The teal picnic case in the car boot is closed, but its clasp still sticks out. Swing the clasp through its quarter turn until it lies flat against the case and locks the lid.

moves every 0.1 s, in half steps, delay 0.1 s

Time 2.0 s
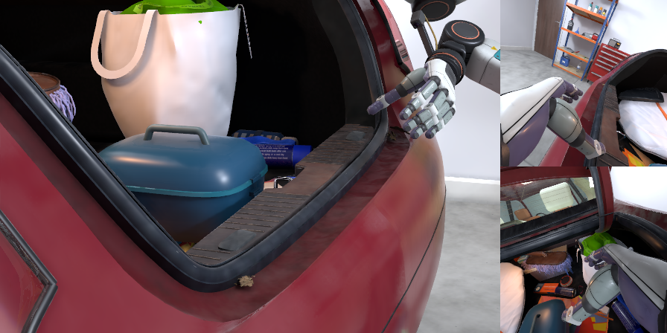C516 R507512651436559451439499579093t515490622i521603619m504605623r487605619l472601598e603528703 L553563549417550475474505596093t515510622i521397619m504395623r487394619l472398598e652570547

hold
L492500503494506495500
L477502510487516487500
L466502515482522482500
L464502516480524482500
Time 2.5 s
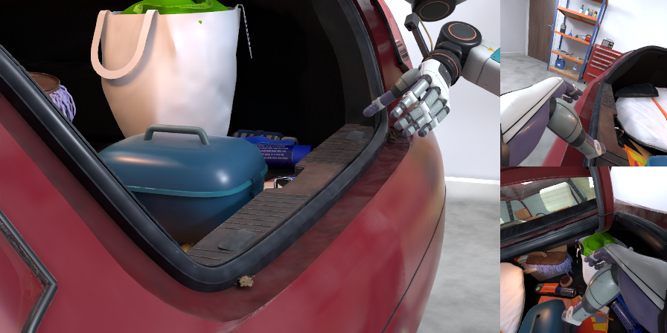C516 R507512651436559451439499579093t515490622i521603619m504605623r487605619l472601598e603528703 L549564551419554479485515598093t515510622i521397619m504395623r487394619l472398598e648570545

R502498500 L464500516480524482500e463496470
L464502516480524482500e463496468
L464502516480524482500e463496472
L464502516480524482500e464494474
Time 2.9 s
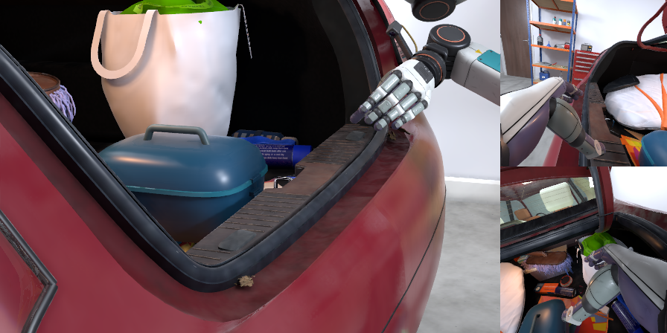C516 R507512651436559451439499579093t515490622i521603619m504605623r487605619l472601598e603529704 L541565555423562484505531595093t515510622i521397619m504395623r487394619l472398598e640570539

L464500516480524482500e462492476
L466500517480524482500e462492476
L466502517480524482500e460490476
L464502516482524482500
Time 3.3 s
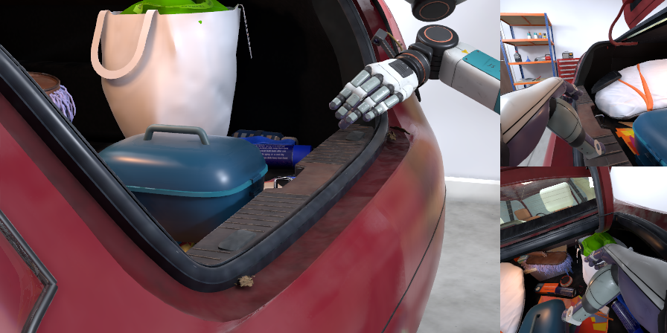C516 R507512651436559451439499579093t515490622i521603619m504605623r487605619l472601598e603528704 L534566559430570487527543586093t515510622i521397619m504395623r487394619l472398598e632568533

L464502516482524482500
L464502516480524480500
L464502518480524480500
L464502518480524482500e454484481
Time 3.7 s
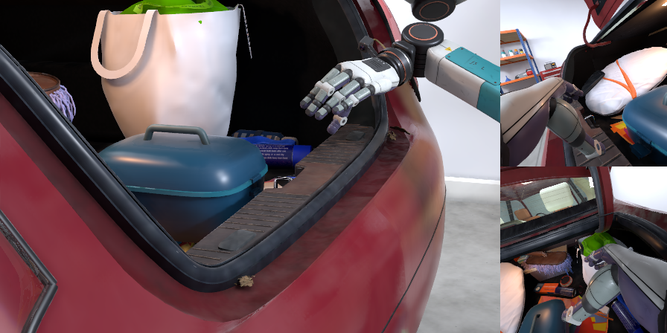C516 R507512651436559451439499579093t515490622i521603619m504605623r487605619l472601598e603528704 L526567563439578487548550572093t515510622i521397619m504395623r487394619l472398598e623566530

L464502516480524482500e454482479
L464500516482524482500e453482483
L464502518482524482500e455482487
L464502518480524482500e455480489
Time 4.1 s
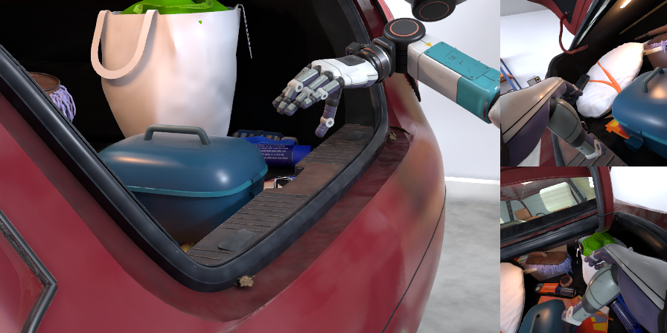C516 R507512651436559451439499579093t515490622i521603619m504605623r487605619l472601598e603528704 L518568567447584485567552554093t515510622i521397619m504395623r487394619l472398598e612562526

L464502516480524482500e453478489
L464502518482522482500
L474500513487516487500
L489498505494508495500
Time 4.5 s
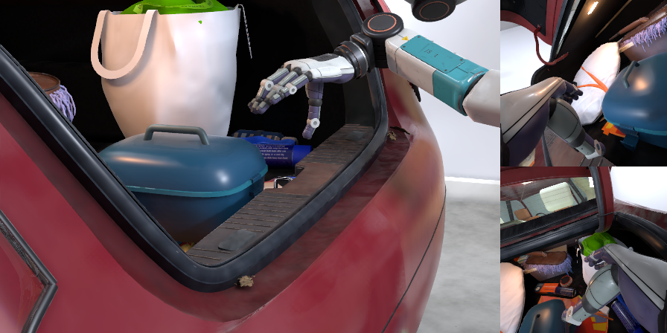C516 R507512651436559451439499579093t515490622i521603619m504605623r487605619l472601598e603528704 L511568570455587481580549536093t515510622i521397619m504395623r487394619l472398598e603558525

hold
hold
L500498500
L494504497502492496500
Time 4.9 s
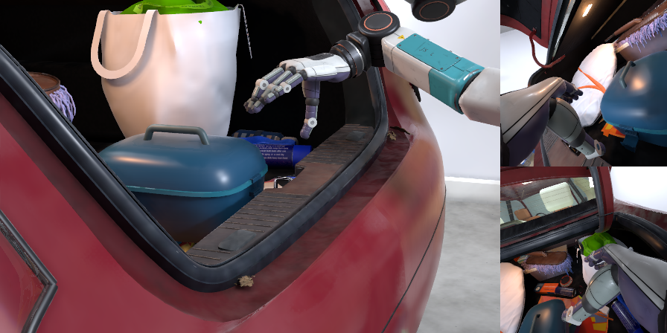C516 R507512651436559451439499579093t515490622i521603619m504605623r487605619l472601598e603528704 L511568571455587481580549535093t515510622i521397619m504395623r487394619l472398598e603558525

L488510495503484494500
L486512495503480494500
L487514491503478494500
L482534484505474492500
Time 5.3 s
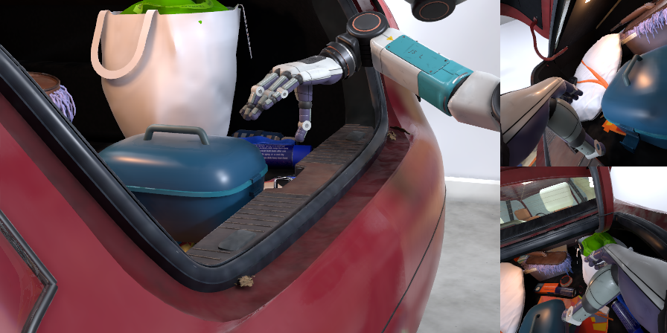C516 R507512651436559451439499579093t515490622i521603619m504605623r487605619l472601598e603528704 L508571569462590477577544547093t515510622i521397619m504395623r487394619l472398598e600561532

L474558479507468491500
L474570477507466491500e483514547
L480570480507470493500e484510541
L488566485507478495500
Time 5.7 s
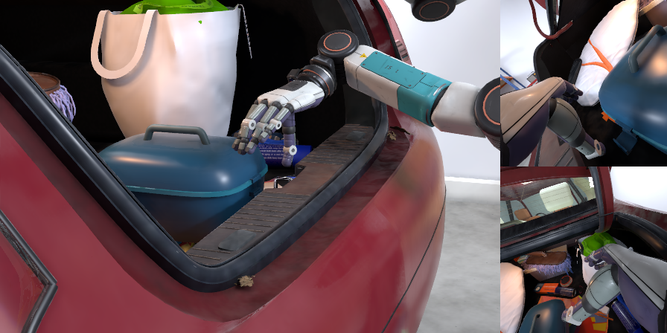C516 R507512651436559451439499579093t515490622i521603619m504605623r487605619l472601598e603528703 L504585564474593474566536566093t515510622i521397619m504395623r487394619l472398598e597564542

L493564489504486496500
L495554493
L496542498500498500500
L496530502
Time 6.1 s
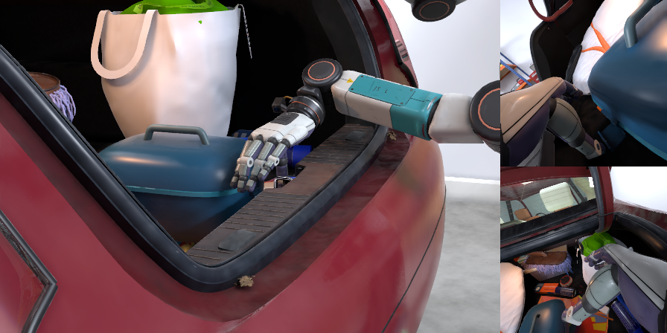C516 R507512651436559451439499579093t515490622i521603619m504605623r487605619l472601598e603528703 L502598563478594474562534571093t515510622i521397619m504395623r487394619l472398598e597566546

L496518504
L494504503
L492492503
L494482503498500502500
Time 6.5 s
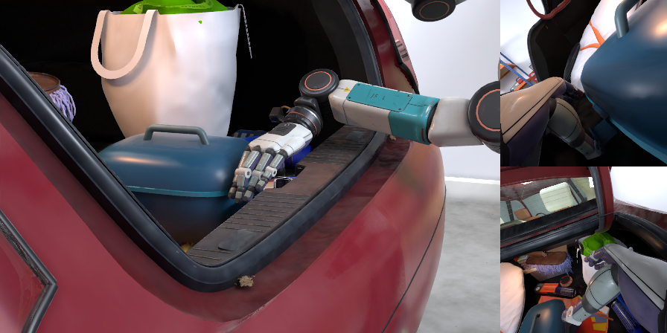C516 R507512651436559451439499579093t515490622i521603619m504605623r487605619l472601598e603528704 L501600563478594474562534571093t513510622i521397619m504395623r487394619l472398598e596566547

L498474504495500506500
L499468508489502511500t504500500
L499466510484506514500e497496490
L497468512482512516500t505500500e500494482
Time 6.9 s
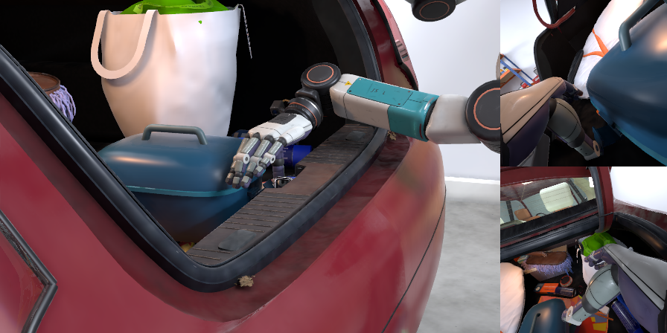C516 R507512651436559451439499579093t515490622i521603619m504605623r487605619l472601598e603528704 L500593565471590468561543566093t512510622i521397619m504395623r487394619l472398598e596566546

L495470514484518516500e504494476
L494474516486526517500t504500501e509490467
L494478516488532515500t501500500
L495484512493534509500t499500500
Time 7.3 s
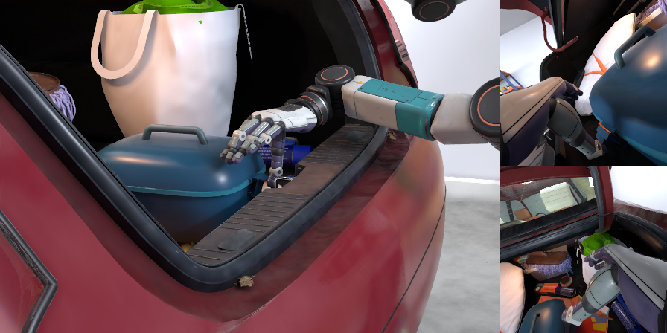C516 R507512651436559451439499579093t515490622i521603619m504605623r487605619l472601598e603528704 L498587568454582466566557549093t517510622i521397619m504395623r487394619l472398598e598564539

L493492509498534504500t498500500
L493496509500536500500
L495498510502536500500
L497498508502536500500
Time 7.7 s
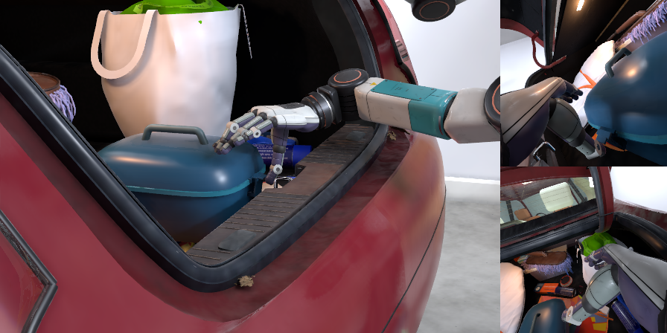C516 R507512651436559451439499579093t515490622i521603619m504605623r487605619l472601598e603528703 L496586571445581479576559529093t515511622i521397619m504395623r487394619l472398598e600559528

L497498510500534500500e501464448
L497498510500534500500
L499500510500536498500
L501500510500536498500
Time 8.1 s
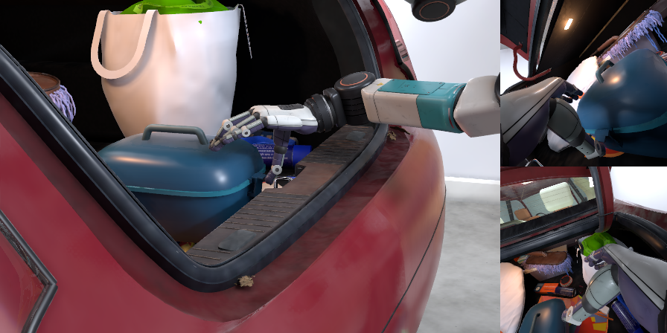C516 R507512651436559451439499579093t515490622i521603619m504605623r487605619l472601598e603528704 L496586573442581494581558508093t515510622i521397619m504395623r487394619l472398598e600551518

L501502510500534498500
L497510510501530490500
L493518509500524484500
L493512505499514488500
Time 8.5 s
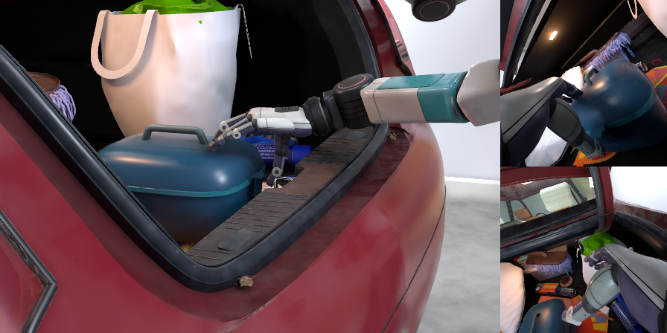C516 R507512651436559451439499579093t515490622i521603619m504605623r487605619l472601598e603528704 L495588576447585506584553490093t515510622i521396619m503393622r487394619l472398598e597543512

L500510502
Lm501503501
Lm502504502
Li501502501m502505502
Lm502506502
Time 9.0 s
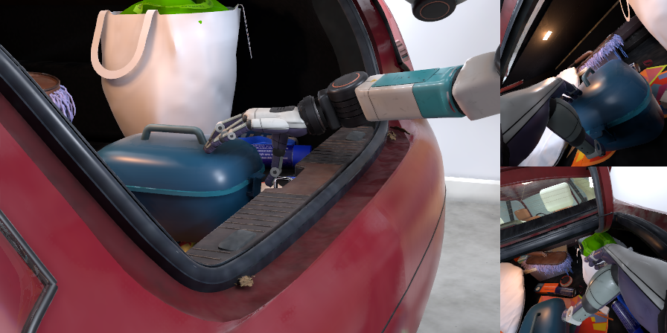C516 R507512651436559451439499579093t515490622i521603619m504605623r487605619l472601598e603528703 L495588576448585507584552488093t515510622i521395618m503391622r487394619l472398598e596542511

Li501503501m502507501
hold
Lt500498500i500504501m501507501r500502500l500501501
L502510500t500494500i499506502m500509501r500505500l500503502
Lt500491500i499509503m500512501r500508500l500506503
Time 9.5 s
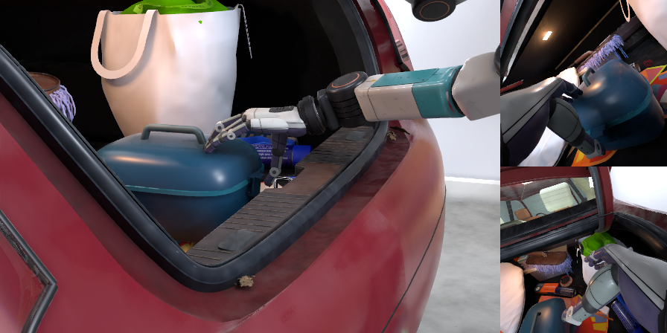C516 R507512651436559451439499579093t515490622i521603619m504605623r487605619l472601598e603528704 L495588576448585507584552488093t515508622i522396619m504392622r487396619l472400599e596542511

Lt500490500i499512504m500515501r500510500l500507504
Lt500501500i500511503r500505500l500502501
Lt500495501i500502501m500504502r500501500
Lt501481501i500508502m500507502
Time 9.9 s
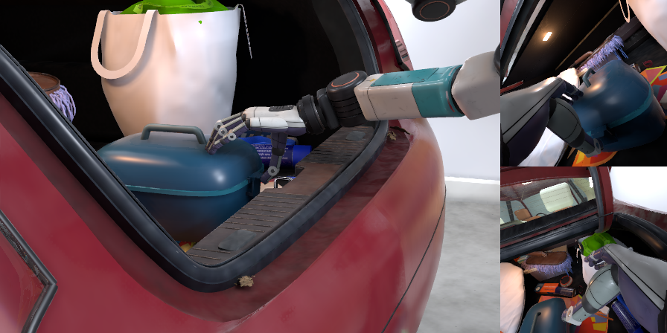C516 R507512651436559451439499579093t515490622i521603619m504605623r487605619l472601598e603528704 L495588576448585508584553487092t515505622i521399620m504396622r487402619l472404602e596542511

Lt501466499i499515503m500511502
Lt502464497i499518504m501514502
Li499518504m501515502r500502501
Lm501515501r500504500l500501501
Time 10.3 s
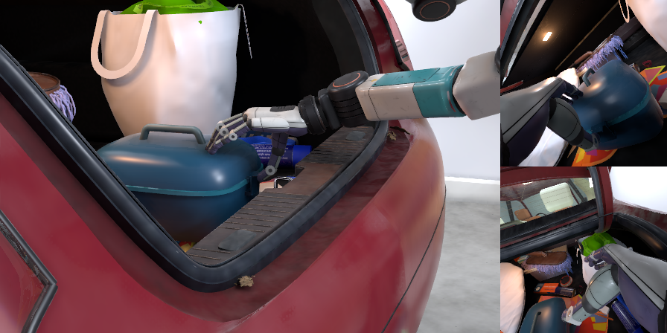C516 R507512651436559451439499579093t515490622i521603619m504605623r487605619l472601598e603528703 L495588576448585508584552487076t513490623i521401620m504397623r487402619l472404601e596542511

Lt503481497i500515503m500514501r500505500l501503502
Lt503488498m500512500r500506500l501505502
Lt503487498
Lt502495500i500507502m500507501r500499501l500499500
L500516498t502512502i500499500m500499501r500491501l499493497
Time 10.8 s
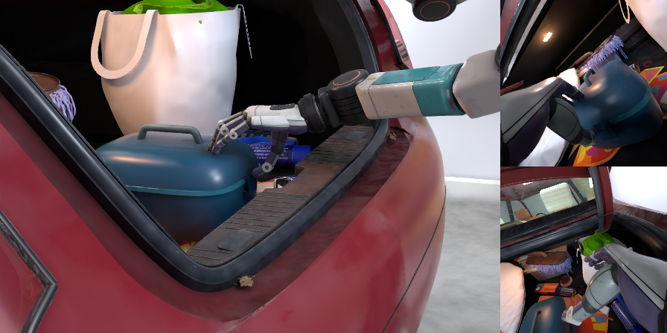C516 R507512651436559451439499579093t515490622i521603619m504605623r487605619l472601598e603528703 L495587576448585508584553487067t513486622i521404621m504402623r487408619l473409603e596541511

L502514498500498496500t502523500i500493498m500494500r500490501l499490495
L504510498500498498500t502526499i500492498m500493500
L504496496500498502500t502522497i500493498m500494500r500495499
L508476497502498504500t501507498i501496498m500497500r500496499e503486486
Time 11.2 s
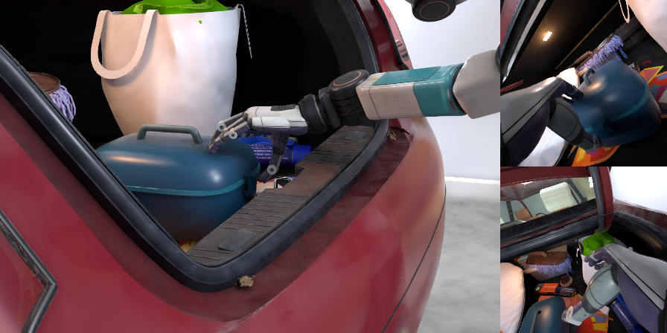C516 R507512651436559451439499579093t515490622i521603619m504605623r487605619l472601598e603528704 L496588576448585508584552488093t515508623i521397619m504395623r487398621l471399599e597541510

L519450496501500506500t500500499i500499500m500499500
L527432493501500506500t500498500i500501500m500501500
L539418490m500502500
L547412489500500504500e505420452
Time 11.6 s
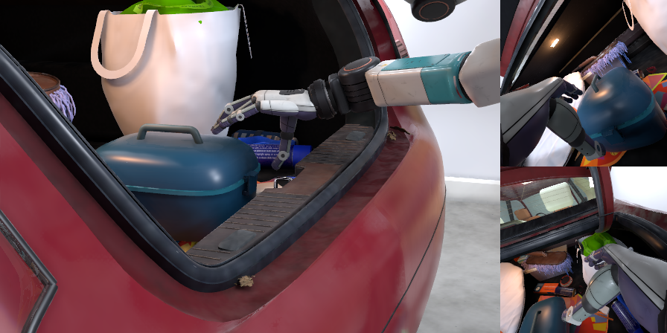C516 R507512651436559451439499579093t515490622i521603619m504605623r487605619l472601598e603528704 L500576575445583508582556489093t515510621i521396619m504394623r487394620l471398598e598532503

L553416489e503408454
L551428491e498406464
L532456497e496438479
Le497478494
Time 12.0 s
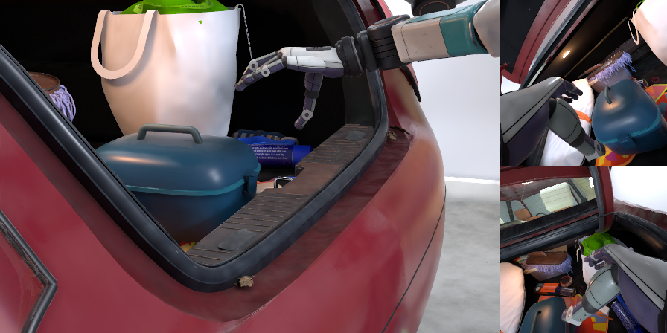C516 R507512651436559451439499579093t515490622i521603619m504605623r487605619l472601598e603528703 L511559573443582508581557488093t515510622i521396619m504395623r487394620l471398598e598514495

hold
hold
hold
hold
